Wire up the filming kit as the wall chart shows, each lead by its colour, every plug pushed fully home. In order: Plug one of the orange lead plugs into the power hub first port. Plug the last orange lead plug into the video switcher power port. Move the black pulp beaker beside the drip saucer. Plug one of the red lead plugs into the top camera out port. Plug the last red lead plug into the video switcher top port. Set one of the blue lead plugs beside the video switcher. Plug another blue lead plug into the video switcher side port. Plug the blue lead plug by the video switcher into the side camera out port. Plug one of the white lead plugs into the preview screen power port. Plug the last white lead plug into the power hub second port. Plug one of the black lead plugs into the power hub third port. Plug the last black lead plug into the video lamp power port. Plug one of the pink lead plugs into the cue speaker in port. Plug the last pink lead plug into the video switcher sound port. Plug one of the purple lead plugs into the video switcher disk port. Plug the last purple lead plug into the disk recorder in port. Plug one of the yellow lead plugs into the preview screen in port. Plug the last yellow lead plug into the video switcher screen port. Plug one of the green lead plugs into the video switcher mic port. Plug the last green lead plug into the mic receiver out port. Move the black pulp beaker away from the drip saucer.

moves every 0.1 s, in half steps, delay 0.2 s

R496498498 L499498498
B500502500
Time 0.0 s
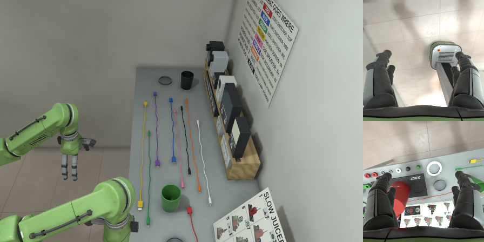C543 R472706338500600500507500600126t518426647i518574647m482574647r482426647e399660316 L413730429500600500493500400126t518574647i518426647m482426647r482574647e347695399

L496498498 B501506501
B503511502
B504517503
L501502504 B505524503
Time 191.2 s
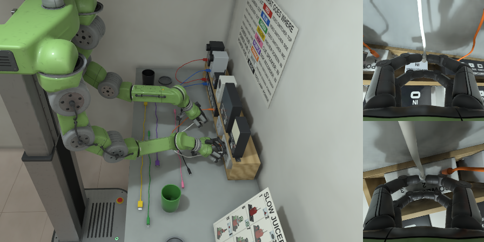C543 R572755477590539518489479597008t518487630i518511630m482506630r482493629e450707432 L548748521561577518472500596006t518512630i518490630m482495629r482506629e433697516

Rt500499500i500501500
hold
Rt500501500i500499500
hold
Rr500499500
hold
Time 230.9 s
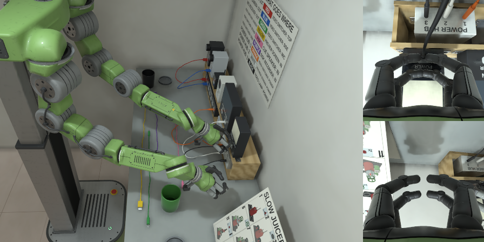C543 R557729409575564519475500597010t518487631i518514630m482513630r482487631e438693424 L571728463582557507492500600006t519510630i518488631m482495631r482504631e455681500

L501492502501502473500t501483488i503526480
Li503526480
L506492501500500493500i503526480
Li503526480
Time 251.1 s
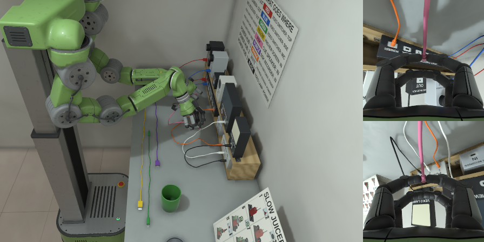C543 R538726487555580475541500591006t518490630i518512630m482506629r482495629e441689462 L542742570557570543440499580006t519511631i518489631m482494629r482505629e429698547

R494518562498464487500t500510493i499483489m500486491r500514490 L527544540505534487500t500484489m500521484
R491520562499464488500t501512492i499481487m500484489r500516488 L516534535504534488500
R491518562499464488500t501513491i499479485m500482487r500518486 L496520527503534491500
R492518559501464487500t500515489i499477482m500480485r500520484 L478506517503534493500
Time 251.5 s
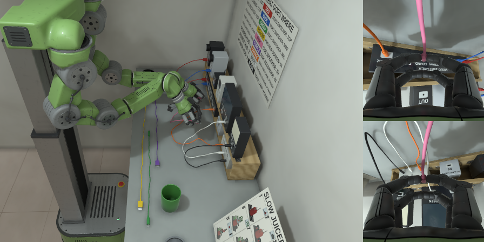C543 R538730501566574489516500599006t518490630i518512630m482506629r482495629e436693461 L549753578571563530461500592006t518511631i518489631m482494629r482505629e428703550

R491518557501466487500i499476481m500479484r500521483 L470496509502534496500t500485490i500524482m500519486r500481486
R491516554502468489500i499476482 L478494503501532497500t500489493i500519487m500514490r500486491
R491514547503472491500 L506504501500522500500t500493496i500513492m500509495r500492495
R494512538503476493500 L533514502500512500500
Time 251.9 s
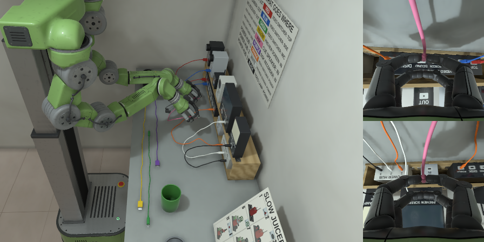C543 R536734516573567508488500599006t518490630i518512630m482505629r482495629e432697460 L545754581579560511487500599006t518512631i518489631m482494629r482505629e423704551

R498508526501484494500 L534516501
R500506514502490496500t501514490i499477483m500481486r500519485 L523510501t501491495i500516490m500511493r500489493
R496500505t500510493i499482488m500486491r500514490 Li500514491r500490494
Rt500506496i499488492m500492495r500509494 Lt500493496i500513492m500509495r500491495
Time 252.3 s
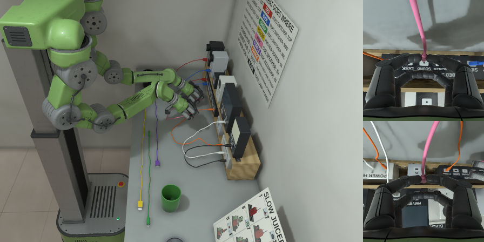C543 R536736522574564518477500597006t518490630i518512630m482505629r482495629e432698460 L551757581580560506492500600006t518512631i518490631m482494629r482505629e428704553

Ri499488493
Ri499488492
Rt500507496i499488493
hold
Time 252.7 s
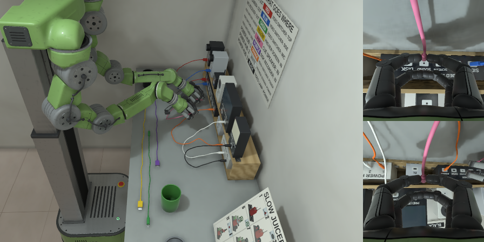C543 R535736523574564519475500597006t518489630i518512630m482506629r482495629e431698459 L551757581580560507492500600006t518512631i518490631m482494629r482505629e429704554

hold
L499498498
hold
L504496499t500492495i500514491m500510494r500490494
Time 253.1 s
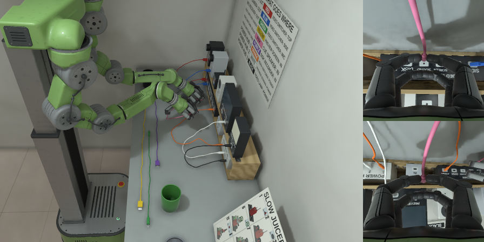C543 R536736523574564519475499597006t518489630i518512630m482506629r482495629e431698459 L552757581580560507492500600006t518512631i518490631m482494629r482505629e430704554

L513494501
L524492503500502500500
L528490502
L523492501
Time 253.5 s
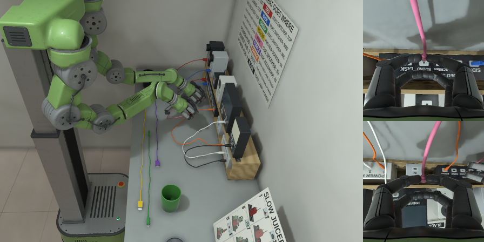C543 R536736523574564519475499597006t518489630i518512630m482506629r482495629e431698459 L554757582580560506492500600006t518512631i518490631m482494629r482505629e431704554

L513496501
L504498499
hold
hold
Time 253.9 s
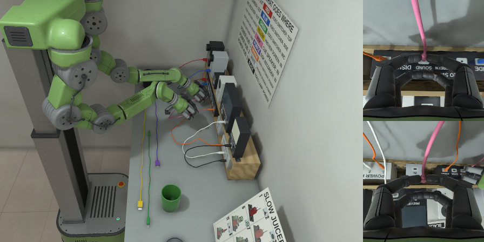C543 R536736523574564519475499597006t518489630i518512630m482506629r482495629e431698459 L558756582580560506493500600006t518512631i518490631m482494629r482505629e436703555

hold
hold
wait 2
L499498498
hold
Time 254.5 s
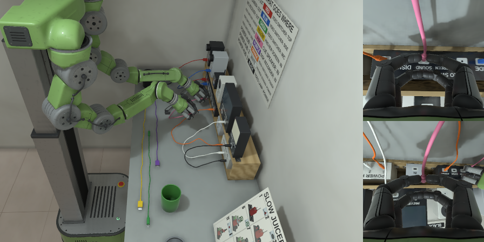C543 R536736523574564519475499597006t518489630i518512630m482506629r482495629e431698459 L558756582580560506493500600006t518512631i518490631m482494629r482505629e436703556

hold
L502498499
L507498500
L507498500
L507498500
L507498500
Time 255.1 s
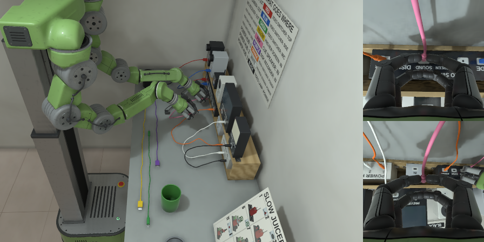C543 R536736523574564519475499597006t518489630i518512630m482506629r482495629e431698459 L560756582580560506493500600006t518512631i518490631m482494629r482505629e437703556

L507498500
L506498498
L508498497
L506496498501500487500t501490494i500516489m500512491r500488492
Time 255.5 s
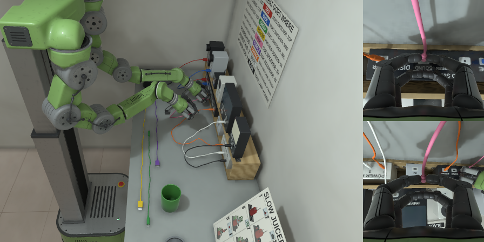C543 R536736523574564519475499597006t518489630i518512630m482506629r482495629e431698459 L561756582580560506493500600006t518512631i518490631m482494629r482505629e439702556

L503494498502500474500t501488493i500519488m500515490r500485490
L502492499502500467500t500486491i500521485m500517487r500483487
L499492498503500469500t500485490i500523483m500519485r500481486
L500492500503500479500t500483488i500525480m500521483r500479483
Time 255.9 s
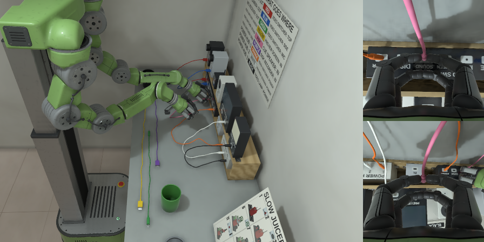C543 R536736523574564519475500597006t518489630i518512630m482506629r482495629e431698459 L562756582586551506493500600006t519512631i518490630m482494629r482505629e437704556

L504492499t500482487i500526479m500522482r500478482
Lt499484489i500524482m500520484r500480485
Lt499482487i500526480m500522482r500478482
hold
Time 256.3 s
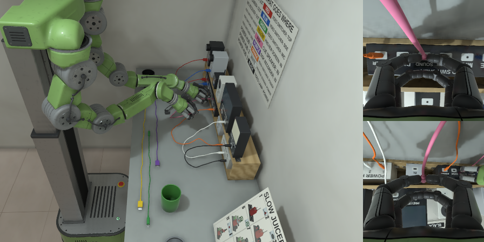C543 R536736523574564519475500597006t518489630i518512630m482506629r482495629e431698459 L562755582591540506493500600006t519512630i518490630m482494629r482505628e434708555

hold
L506496498
L509496499
L510494500
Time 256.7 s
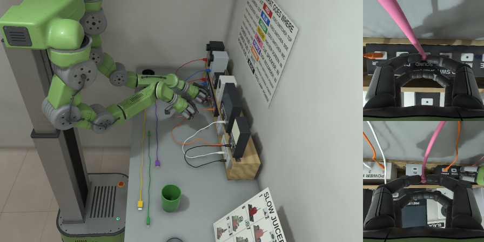C543 R536736523574564519475500597006t518489630i518512630m482506629r482495629e431698459 L562755582591540506493500600006t518512630i518489630m482494629r482505628e434708555

L512494499
L514494500
L516494501
L517492500
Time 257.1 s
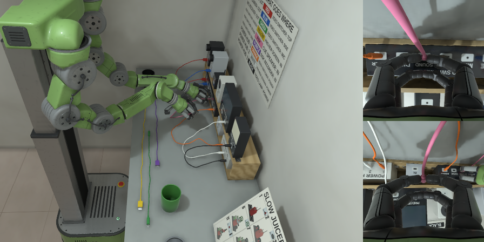C543 R535736523574564519475500597006t518489630i518512630m482506629r482495629e432698459 L562755582591541506493500600006t518512630i518489630m482494629r482505628e435708555

L517494500
hold
hold
hold
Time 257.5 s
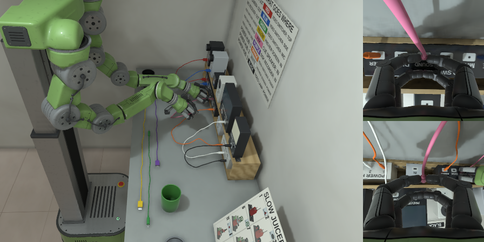C543 R535736523574564519475500597006t518489630i518512630m482506629r482495629e432698459 L564755583591540506493500600006t517512630i518489630m482494629r482505628e436708556

L502496499t501486491i500521486m500518487r500483487
L496496498t500495497i500508496m500507496r500493496
L496496498t500501500i500501500m500500501r500500501
Lt500501500i500499500m500499500r500501500
Lt500502500i500498500m500499500r500502500
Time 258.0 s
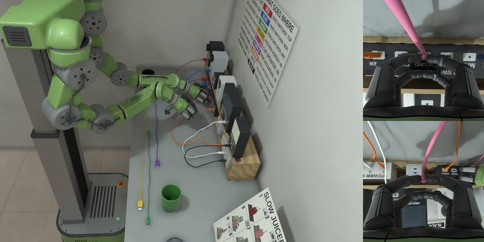C543 R536736523574564519475499597006t518489630i518512630m482506629r482495629e432698459 L564755583591540506493500600006t518512630i518490630m482494629r482505629e436708556

Lt500502500i500498500m500499499r500501499
hold
Lt500500499m500497500r500503500
Lt500498500m500496501r500505501
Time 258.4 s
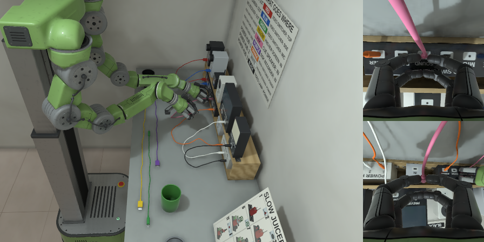C543 R536736523574564519475499597006t518489630i518512630m482506629r482495629e431698459 L564754583592540506493500600011t518514630i518487631m482492629r482507629e436708556

Lm500496501
R498498501 L496498498t501499501r500503501
R500496510 L487490499
R503494522499502498500 L476482500
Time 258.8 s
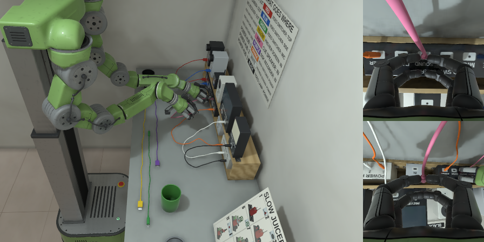C543 R536736523574564519475499597006t518489630i518512630m482506629r482495629e431698459 L564754583591540506493500600010t518513630i518487631m482488630r482511630e436708556

R509488545501508497500 L457466505499502506500
R515486565501512497500 L443448512499504513500
R522482582501512497500i499487491m500490494r500510493 L435436522499506523500
R528480587499514496500t500509494i499484489m500488492r500513491 L433432533499506530500
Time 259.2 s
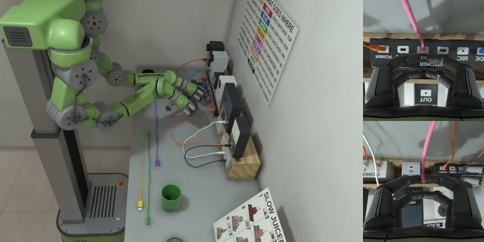C543 R538735530576563517479500598006t518489630i518512630m482506629r482495629e434698463 L557749583590543505494500600010t519513631i518487631m482488630r482512630e431708554

R538480583499514496500t500511493i499482488m500485490r500515490 L441434541499508534500
R544482574501510497500t500513492i499480486m500483489r500517488e530480547 L446440542499510537500e517458518
R547486555502508499500t500514491i499478484m500481487r500519486 L452444543499510537500e529454524
R545490534t500516489i500476481m500479484r500521483 L455446540500510536500
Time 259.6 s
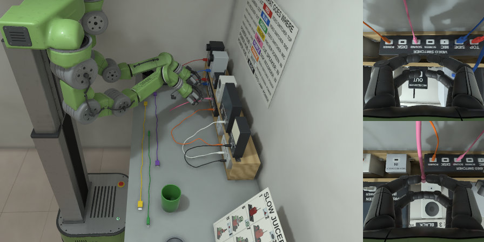C543 R545731548579561508489501599006t518490630i518512630m482506629r482495629e445693480 L544737590579561501499500600010t519513631i518487631m482488630r482512630e425703554

R533492516502502499500 L458450538502510538500
R518498502 L460454537502508535500
R508500497t500514490i499477483m500481486r500519485 L467460533501508530500
Rt500510493i499482488m500486491r500514490 L472468526502506525500
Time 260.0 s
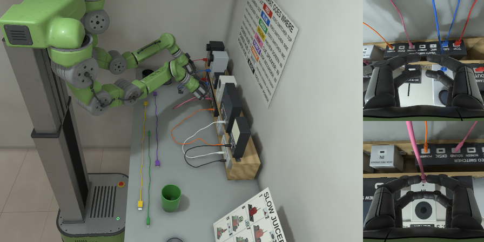C543 R553730555580560506492500600006t518490630i518512630m482505629r482495629e454687491 L534727599561579496506500600010t519513631i518487631m482488630r482512630e431694559

Rt500506496i499488492m500492495r500509494 L482478517502504518500
L490486510501502512500
L495492503
Ri499488493
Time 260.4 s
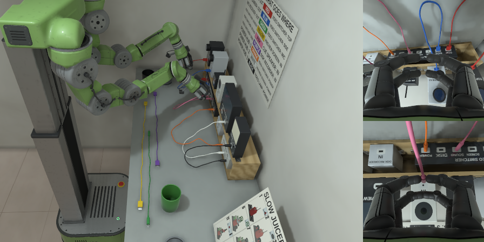C543 R554730555580560507492500600006t518489630i518512630m482505629r482495629e455687491 L529722604548587496509500600010t519513631i518487631m482488630r482512630e437687564

hold
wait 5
R499498496
hold
hold
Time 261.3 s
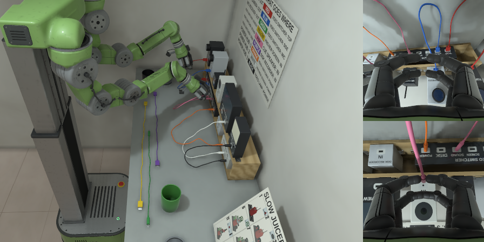C543 R554730555580560507492500600006t518489630i518512630m482506629r482495629e455687491 L529721605547588495509500600010t519513631i518487631m482488630r482512630e438686565

hold
R504494499
R512490499499502503500
R521488498
R523488499499502503500t500508496i499487492m500491494r500510494
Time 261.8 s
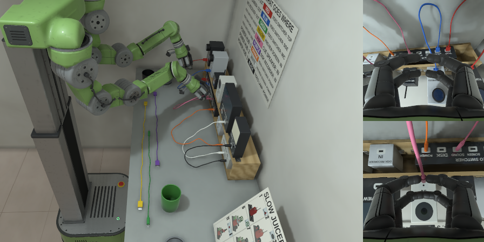C543 R555729555580560506492500600006t518489630i518512630m482506629r482495629e456686492 L529721605547588495509500600010t519513631i518487631m482488630r482512630e438686565

R519492499
R511496498
R505496497
hold
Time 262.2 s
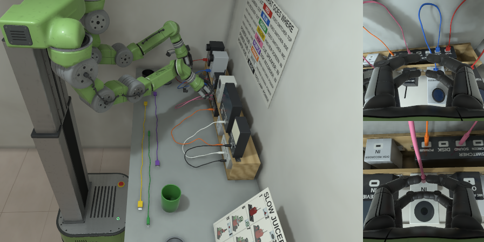C543 R560728555579562505493500600006t518489630i518512630m482506629r482495629e459683494 L529721605547588495509500600010t519513631i518487631m482488630r482512630e438686565

hold
hold
R501498497
R505500497
R508500497
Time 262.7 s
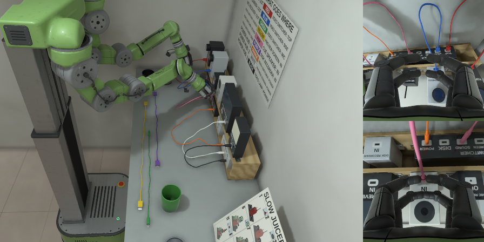C543 R560728555579562505493500600006t518489630i518512630m482506629r482495629e460683494 L529721605547588495509500600010t519513631i518487631m482488630r482512630e438686565

R508498497
R506496498
R506496498
R506498498i499487492
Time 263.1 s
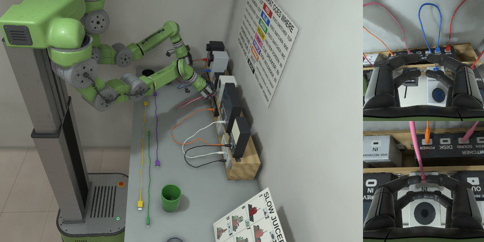C543 R562728555579562505493501600006t518489630i518512630m482506629r482495629e461682494 L529721605547588495509500600010t519513631i518487631m482488630r482512630e438686565

R508498497501500497500t501508495i499486492m500489494r500511493
R506496498501500484500t501510493i499484489m500487491r500514490
R503494498502500472500t500512492i499481487m500484489r500516488
R499496496504500466500t500514491i499479485m500482487r500518486
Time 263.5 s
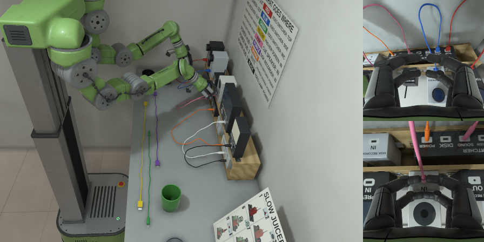C543 R563728555579561505493501600006t518489630i518512630m482506629r482495629e462681495 L529721605547588495509500600010t519513631i518487631m482488630r482512630e438686565

R498496497504500466500t500515490i499476483m500480485r500521484
R501494497501500477500t500517489i499474481m500478483r500523482
R503494498500500490500i499474481
Ri499474480
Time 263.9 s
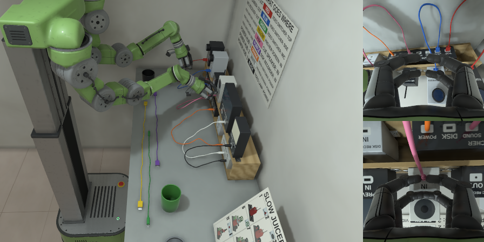C543 R564727555590543506493500600006t519490630i518512630m482505628r482495629e458688493 L529721605547588495509500600010t519513631i518487631m482488630r482512630e438686565

Ri499474480
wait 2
R508494497
R511492498
R512492497
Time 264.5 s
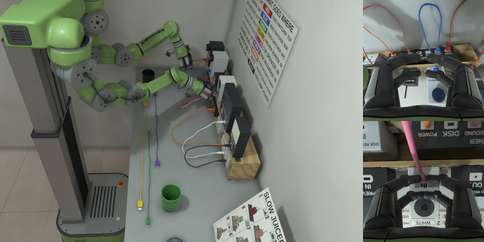C543 R564727555591540506493500600006t519490630i518512630m482506628r482495629e457689493 L529721605547588495509500600010t519513631i518487631m482488630r482512630e438686565

R514494495
R515494497
R515494497
R517494496
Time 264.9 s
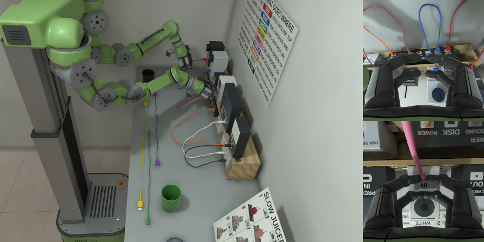C543 R564727555591540506493500600006t519490630i518512630m482506628r482495629e458689493 L528721605547588495509500600010t519513631i518487631m482488630r482512630e438686565

R513496498
Rt499517488i500475482
hold
hold
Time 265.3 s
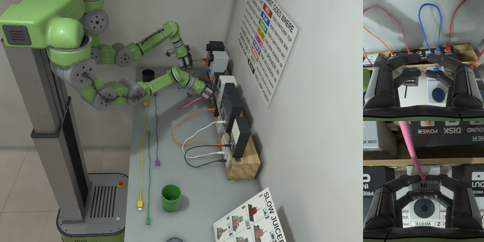C543 R565727555591540506493501600006t519490630i518512630m482506628r482495629e459688494 L529721605547588495509500600010t519513631i518487631m482488630r482512630e438686565

R505494497t501513491i500480487m500483488r500518487
R499494496t500505497i500492496m500493496r500507496
Rt500499500i500500501m500500501r500500501
R498496497t500498500i500501500m500501500r500499500
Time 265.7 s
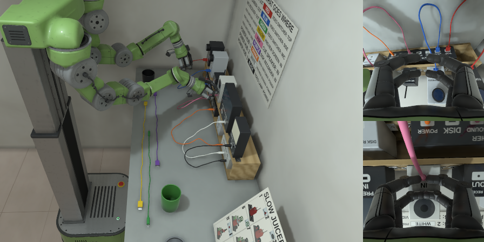C543 R566726555591540506493500600006t518490630i518512630m482506628r482495629e459688494 L529721605547588495509500600010t519513631i518487631m482488630r482512630e438686565

Rt500497500i500502500m500502499r500498499
Ri500502500m500501499
Rt500499500
Rt500501500
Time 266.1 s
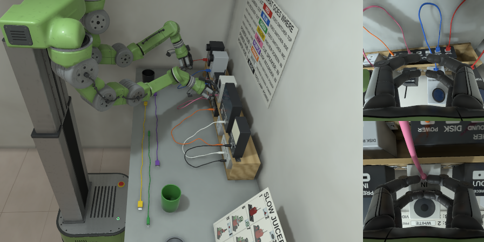C543 R566726555592539506493500600010t518487630i518514630m482508629r482493629e458688493 L529721605547588495509500600010t519513631i518487631m482488630r482512630e438686565

Rt500501500m500502500r500498500
Ri500499500m500504501r500495501
R498496497i500498500 Lt500502500i500498500m500497501r500503501
R489490495t500499501m500503502 L499498498500496500500t500508500i500492500m500491501r500509501
R479482490m500502501r500498501 L497498499500492500500m500492500r500508500
R462468480499506503500r500499501 L497498499500484500500
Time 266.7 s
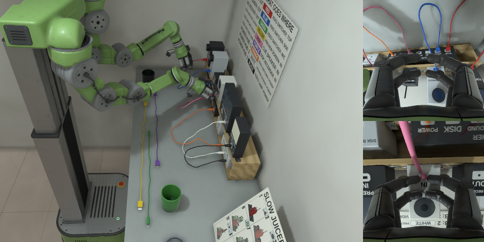C543 R566726555592539506493500600010t518488630i518514630m482511629r482489629e458689493 L529721605547588495509500600011t519513631i518487631m482487630r482513630e438686565

R453454467501512504500t500497500i500502500m500503500r500497501 L497496499502474499500
R452442448501520509500t500492500i500508500m500508500r500492500 L497496499502468499500m500499500
R457440433501526512500m500508500 L498496501500466500500
R464444423500530514500 L498498501500464500500
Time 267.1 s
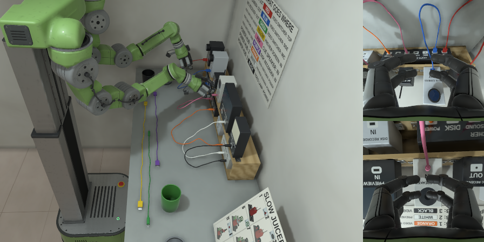C543 R559720551591541503497500600011t518486631i518513630m482513630r482487630e453691489 L529721606547588501498500600025t519521631i518479631m482480630r482520630e437686564

R474448419501532516500 L499500503500464500500
R480452417504534517500 L498500504500464500500
R481454416504536517500 L497498502502464499500
R485456418504534517500 L497496502503466501500
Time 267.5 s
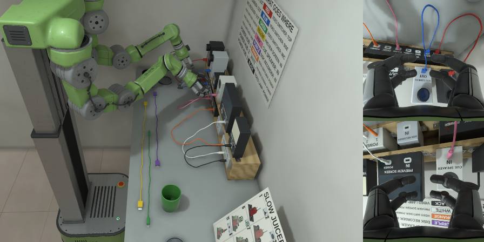C543 R551709536586550486516500599025t518479631i518520630m482521630r482480630e449690485 L529721607545588513472501596026t519521631i518479631m482479630r482521630e436687561

R487460421505532514500 L496496501501468502500
R490468432503528512500 L496498501500472500500
R494476446502522511500 L497498499500478500500
R497482463503516508500 L497498499500486500500
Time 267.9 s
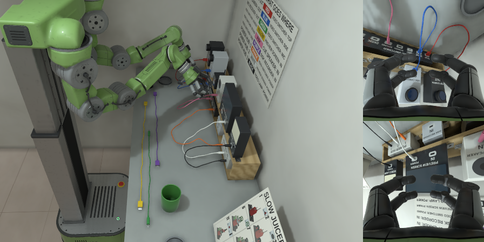C543 R547700517573560468540499592026t518479631i518521630m482521630r482479630e452685483 L528721608539588525446500584026t519521631i518479631m482479630r482521630e436686559

R496488476502510503500 L497498499500492500500
R497494488501506502500
L499496498502498499500
hold
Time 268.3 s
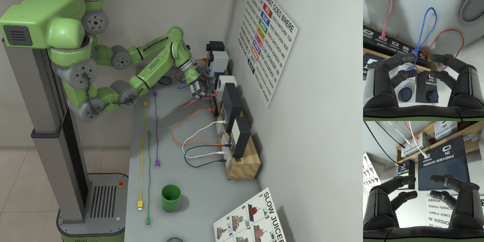C543 R547697510567564463549500587026t518479631i518521630m482521630r482479630e453683482 L528721609537588529439500579026t519521631i518479631m482479630r482521630e437686559

R498498497 L498498497500500500500
B500501500
B493506500
B482516500
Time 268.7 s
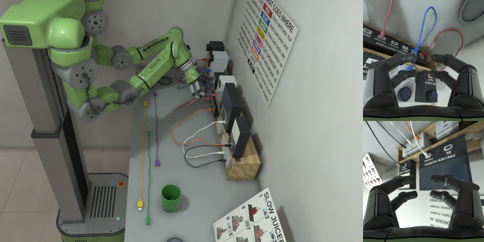C543 R547697510567564462549500587026t518479631i518521630m482521630r482479630e453683482 L528721608537588529438500579026t519521631i518479631m482479630r482521630e437686559

B470526500
B463532500
B459535500
B462532500
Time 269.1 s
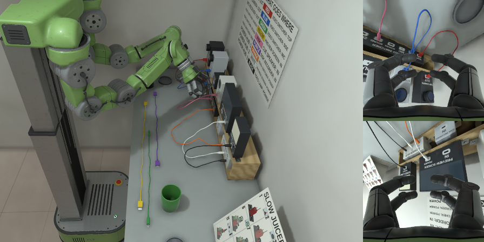C543 R539697515566565462550500587026t518479631i518521630m482521630r482479630e441683491 L520721614536588530438499579026t519521631i518479631m482479630r482521630e425686568

B469526500
B482516500
hold
hold
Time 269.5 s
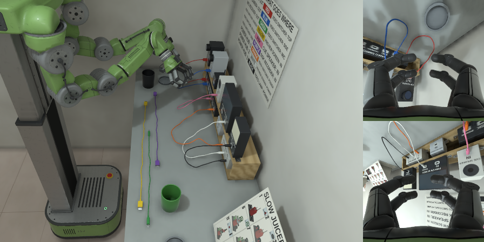C543 R519696530567563462549500587026t518479631i518521630m482521630r482479630e428683501 L501721628538588528438501579026t519521631i518479631m482479630r482521630e412686578

hold
hold
hold
hold
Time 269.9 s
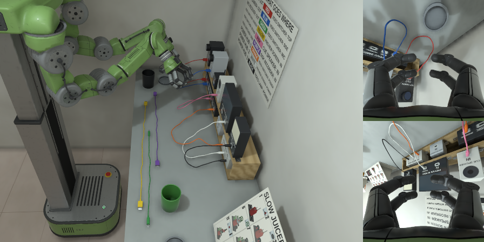C543 R522697528566565462550500587026t518479631i518521630m482521630r482479630e428683501 L504721626537588529438499579026t519521631i518479631m482479630r482521630e412686578

hold
hold
hold
hold
